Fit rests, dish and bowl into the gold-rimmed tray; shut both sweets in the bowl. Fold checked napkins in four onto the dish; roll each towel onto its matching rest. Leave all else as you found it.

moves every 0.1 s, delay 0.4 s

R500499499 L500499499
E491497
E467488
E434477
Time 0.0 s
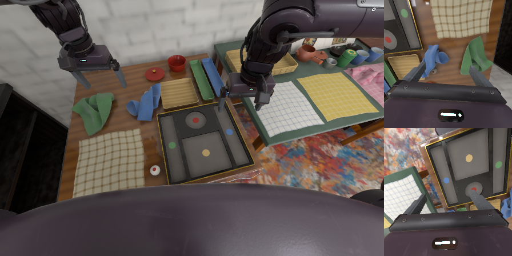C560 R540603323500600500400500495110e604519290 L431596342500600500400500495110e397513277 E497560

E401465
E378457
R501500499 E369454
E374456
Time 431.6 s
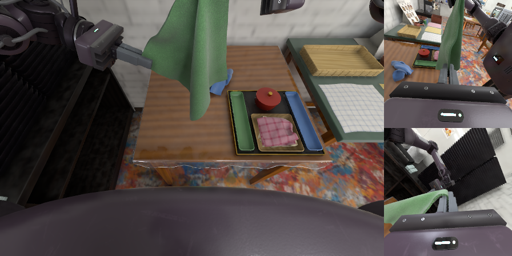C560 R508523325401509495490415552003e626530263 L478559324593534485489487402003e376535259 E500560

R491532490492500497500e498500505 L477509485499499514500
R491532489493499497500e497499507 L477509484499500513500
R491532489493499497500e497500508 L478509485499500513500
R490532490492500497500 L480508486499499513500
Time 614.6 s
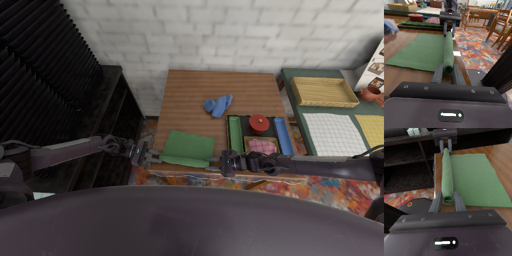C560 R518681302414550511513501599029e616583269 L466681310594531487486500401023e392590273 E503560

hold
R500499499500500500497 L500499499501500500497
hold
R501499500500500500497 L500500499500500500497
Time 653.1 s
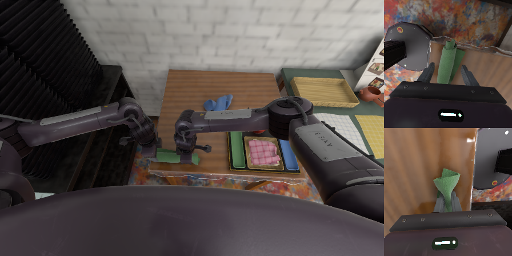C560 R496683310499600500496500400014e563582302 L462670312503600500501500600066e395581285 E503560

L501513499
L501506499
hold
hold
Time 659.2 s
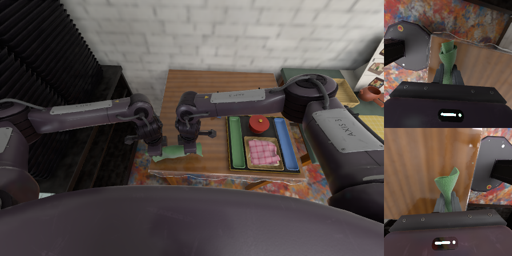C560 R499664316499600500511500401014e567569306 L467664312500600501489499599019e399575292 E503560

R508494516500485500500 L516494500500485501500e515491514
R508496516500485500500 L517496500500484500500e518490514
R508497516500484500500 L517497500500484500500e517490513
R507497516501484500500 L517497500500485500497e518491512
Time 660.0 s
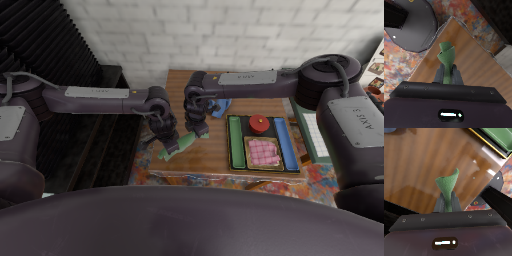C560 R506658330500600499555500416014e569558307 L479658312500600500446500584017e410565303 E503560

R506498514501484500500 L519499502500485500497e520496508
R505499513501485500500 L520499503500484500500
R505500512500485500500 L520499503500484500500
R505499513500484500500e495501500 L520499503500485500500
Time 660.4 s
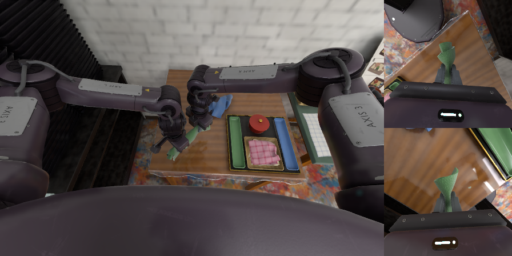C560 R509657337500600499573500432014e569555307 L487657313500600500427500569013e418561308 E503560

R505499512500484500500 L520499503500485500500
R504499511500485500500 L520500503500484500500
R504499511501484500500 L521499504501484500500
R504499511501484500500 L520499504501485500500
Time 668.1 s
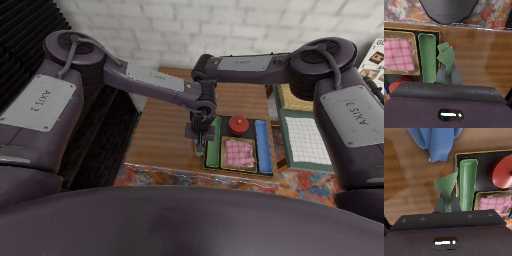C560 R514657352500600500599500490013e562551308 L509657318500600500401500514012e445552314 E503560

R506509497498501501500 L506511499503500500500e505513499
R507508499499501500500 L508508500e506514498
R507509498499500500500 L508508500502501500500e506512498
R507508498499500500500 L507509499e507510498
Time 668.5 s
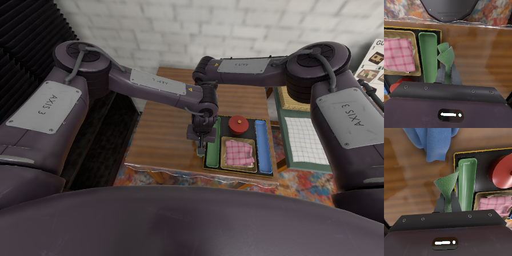C560 R515661352500600497599500489013e561554308 L511661319501600503401500515012e446557313 E503560

R508507498 L508508498
R509507498 L509507499
R509508498 L508507499e507512497
R509508498 L508507498e506515496
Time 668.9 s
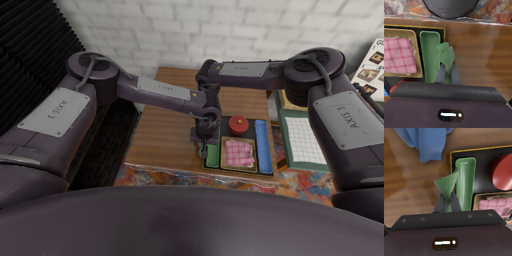C560 R518664352499600494599500488013e562556308 L515665319501600506401500516012e449562313 E503560

R509507498 L508507498e507513496
R510507498 L509508499e509508497
R510507498 L510507499
R509507498 L510507498
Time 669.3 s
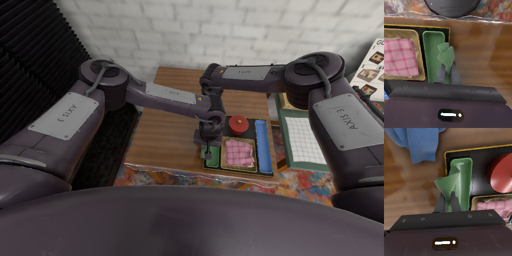C560 R522668351499600493599500487013e563558308 L518668319501600507401499516012e452566312 E503560

R509507498 L509507498
R509507498 L508508498
R508507498 L507507498e507511495
R506506498 L505506498e504512495
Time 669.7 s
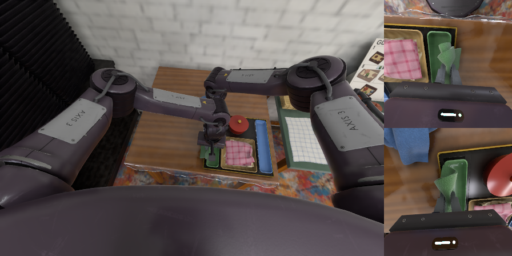C560 R526672351499600493599500487013e566560307 L522672319501600507401500516012e456570310 E503560

R504504498 L503504499e503509496
L502501499
hold
hold
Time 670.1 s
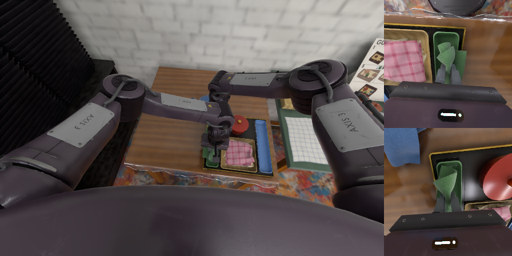C560 R530675351499600493599500487013e568562307 L526676318501600507401499516012e460573309 E503560

hold
R500499499
hold
hold
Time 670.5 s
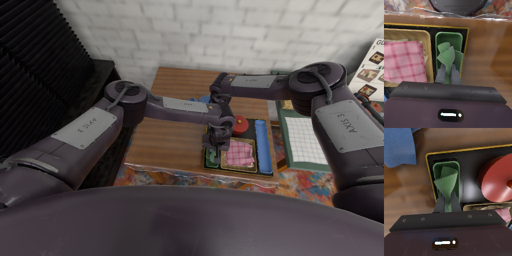C560 R531677351499600494599500487013e568563306 L527677318501600507401500516012e461576308 E503560

hold
hold
R499499498 L498500499
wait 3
L499500499
R499500498 L499501498
R499502497 L499502498
R499503497 L499502498
R499503497 L499503497
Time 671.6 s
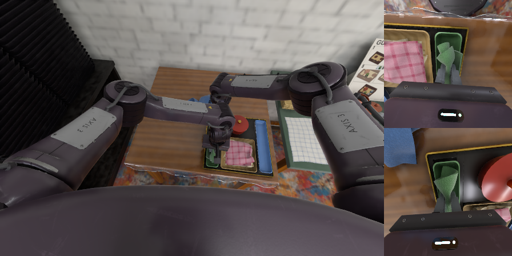C560 R531677351499600494599500487013e568563306 L527677318501600507401500516012e460576308 E503560

R499503497 L499504497
R500503497 L499503497
L499502498
R500501498
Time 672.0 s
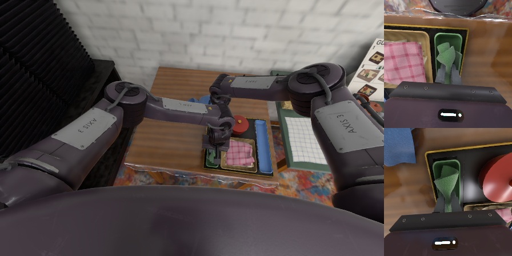C560 R531678350499600493599500487013e568563306 L527678318501600507401500516012e460576308 E503560

hold
hold
hold
R499498499500500500511 L499500499500500500512
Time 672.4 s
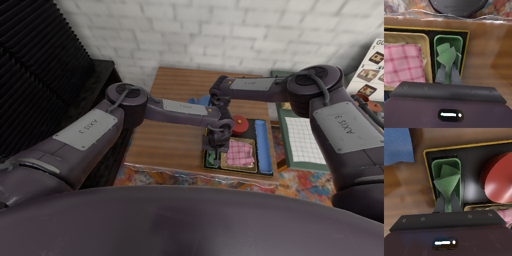C560 R531679349499600494599500487013e568564306 L527680317501600507401500516012e461577307 E503560

L499499499
hold
R500499499
hold
hold
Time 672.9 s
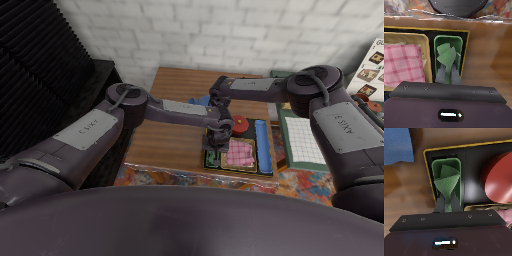C560 R531679349499600494599500487013e568564306 L527680317501600507401500516012e461577307 E503560

hold
R499497499 L499498499
R499495499 L499496500
R500495499 L499495500
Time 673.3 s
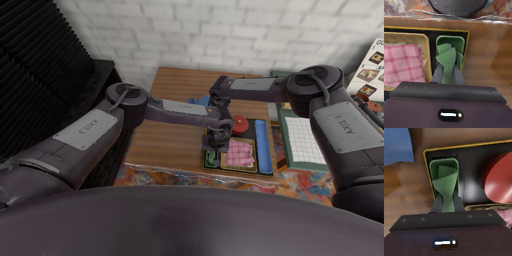C560 R531679349499600493599500487024e568564306 L527680317501600507401500516024e460577307 E503560

R500495499 L499495499
hold
hold
R499499498
hold
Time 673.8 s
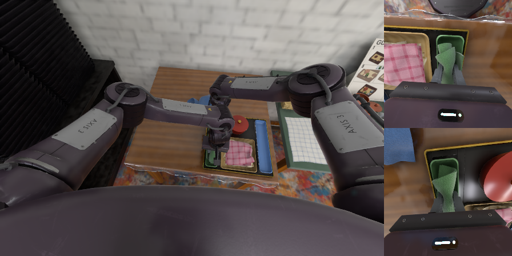C560 R531678349499600493599500487024e568563306 L527678317501600507401500516024e460577307 E503560

R500499499500500500538 L500499499500500500538
R500498499 L500498499
hold
L499498499
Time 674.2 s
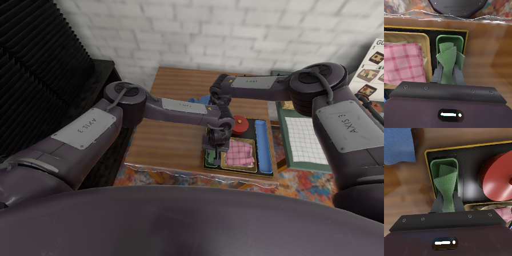C560 R531677349499600493599500487024e569563306 L527678317501600507401500516024e460577308 E503560

hold
hold
R499499499
hold
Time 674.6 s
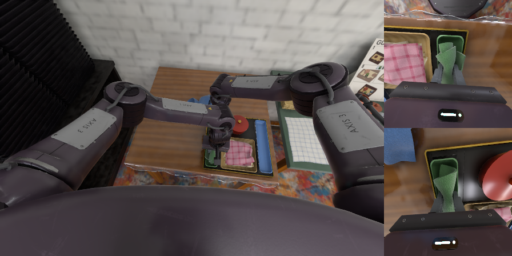C560 R531677349499600493599500487030e569563306 L527678317501600507401499516027e460576308 E503560

hold
R500494499 L499495499
R500489499 L499489499
R499483499 L500484499
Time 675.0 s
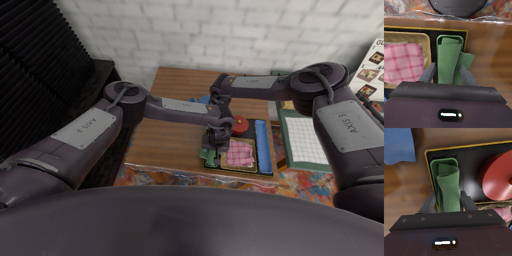C560 R531677349499600493599500487062e569563306 L527677317501600507401499516062e460576308 E503560

R499480498 L500481499
R500479498 L499479499
R500480499 L499479499
R500483499 L499484500
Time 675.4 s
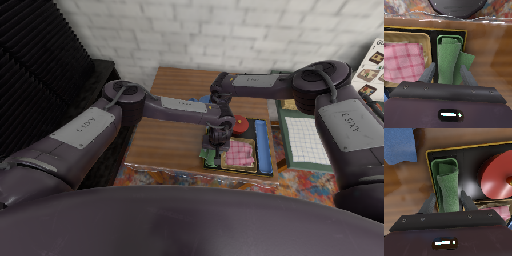C560 R531674349499600493599500487062e570560306 L527674317501600507401499516062e459575308 E503560

R500488499 L500489499
L499494499
R499498499
hold
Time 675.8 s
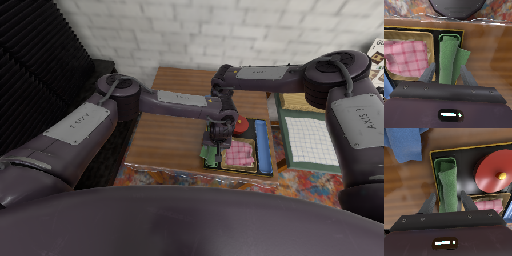C560 R531666349499600493599500487062e573556307 L527667317501600507401500516062e458572310 E503560

hold
hold
L500501498500500500488
L500503498500500501500
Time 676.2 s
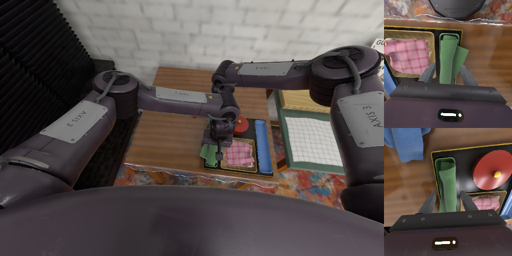C560 R531664349499600493599500487062e574554306 L527664317501600507401499516062e457570310 E503560

L500504498500500502500
L500505498499500502500e509499499
L500505498499500502500
L500504499500500502500
L499504498499500503500
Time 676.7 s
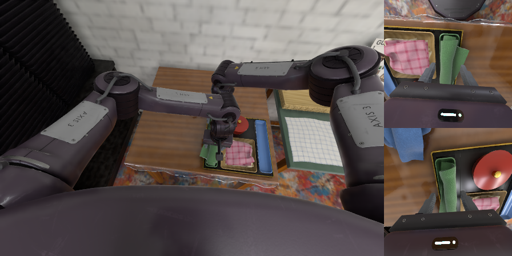C560 R531664349499600493599500487062e574554306 L527665317500600507401499516062e458571310 E503560

L499505498
L499505498499499502500
L500505498500499502500
L500504498500500502500
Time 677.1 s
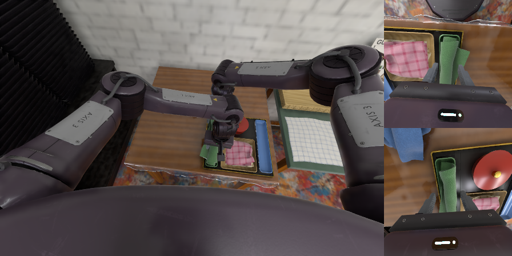C560 R531663349499600493599500487062e574554306 L527667316497600506401496516050e462571309 E503560

L500504498499500502500
L499505498
L499505499500500501500
L499505499
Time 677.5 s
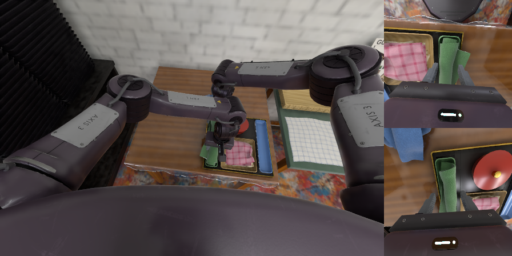C560 R531663349499600493599500487062e574554306 L527669316493600504401492515050e465572308 E503560

L499505498499500501500
L499505499
L499505499
L498505499
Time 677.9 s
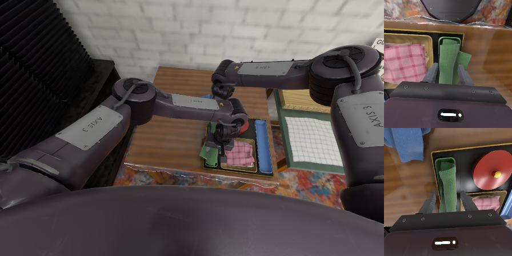C560 R531663349499600493599500487062e574554306 L527672316490599503402490516050e468573307 E503560

L498504499
L498504499499500500500
L499504499
hold
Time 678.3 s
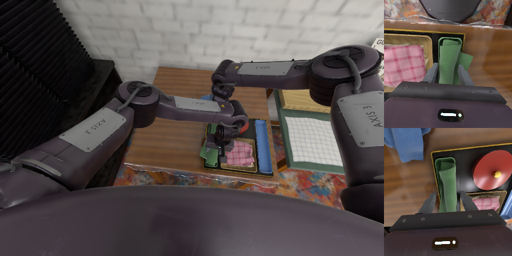C560 R531663349499600493599500487062e574554306 L527674316489599502402489516050e469574306 E503560

hold
hold
L499500499
L499500499500500500480
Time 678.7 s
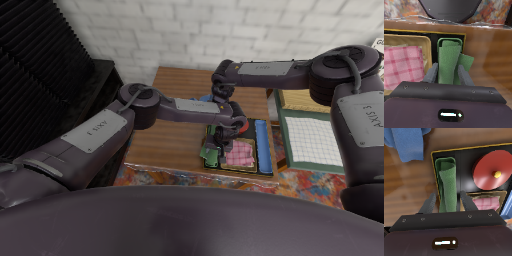C560 R531663349499600493599500487062e574554306 L527676316489599501402489516050e469576305 E503560

L499500499
L499501499
hold
hold
hold
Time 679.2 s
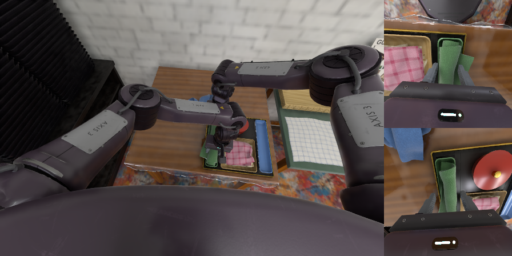C560 R531663349499600493599500487062e574554306 L527677316489599501402489516050e469576305 E503560

hold
hold
L499500499500500500490
L498501499500500500490
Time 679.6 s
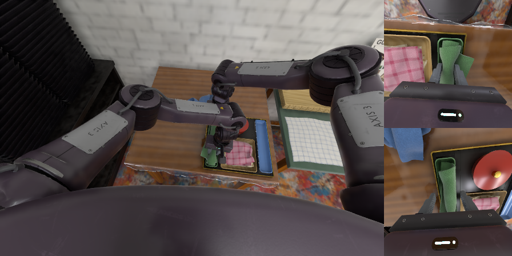C560 R531663349499600493599500487062e574554306 L527677316489599501402489516030e469576305 E503560

L498501499500500499490
hold
hold
hold
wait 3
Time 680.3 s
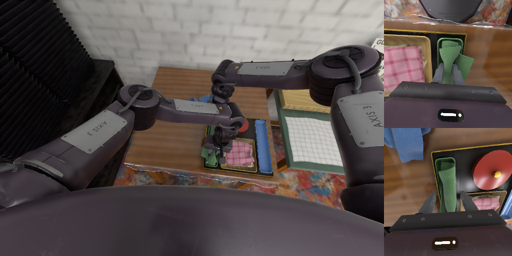C560 R531663349499600493599500487062e574554307 L527678316490600501402490516020e469576305 E503560

L499500499501500500497
L499501499
L499501499
hold
L499500499500500500497
hold
L499500499500500500497
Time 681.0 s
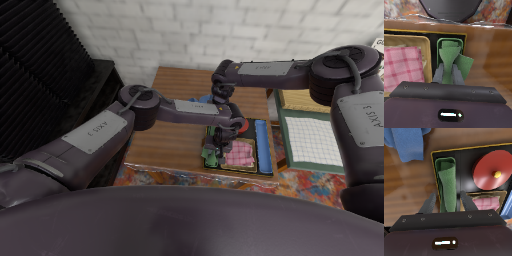C560 R531663349499600493599500487062e574554306 L527678315490599502402490516019e469577305 E503560

hold
L499499499500500500497
hold
hold
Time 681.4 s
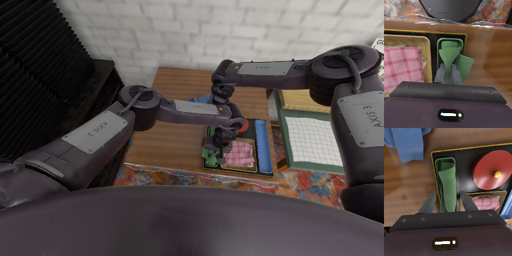C560 R531663349499600493599500487062e574554307 L527678316490599502402490516015e469577305 E503560

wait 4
L499500499499500497500
L499499499499500494500
L498498499499500491500
L499498499499500488500
L499498499498500487500
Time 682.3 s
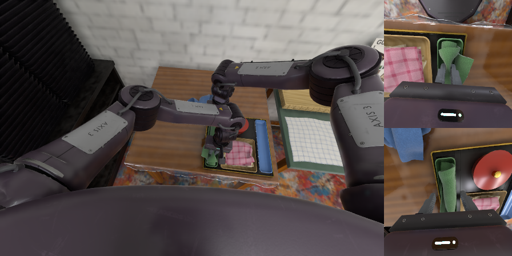C560 R531663349499600493599500487062e574554307 L527678316490599501402490516012e469577305 E503560

L499497499498500487500e468500504
L500497499499500487500
L500497499499500487500
L499498499498500487500
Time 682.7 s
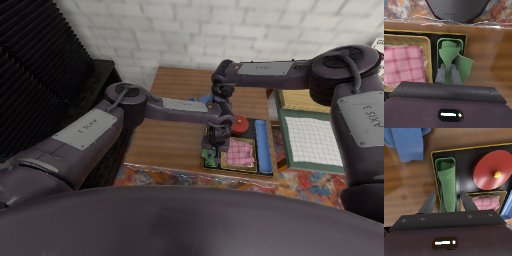C560 R531663349499600493599500487062e574554306 L527678315503600500401503516012e459577308 E503560

L499498500498500487500
L500498499498500487500
L500498499498500487500
L500498499499500486500
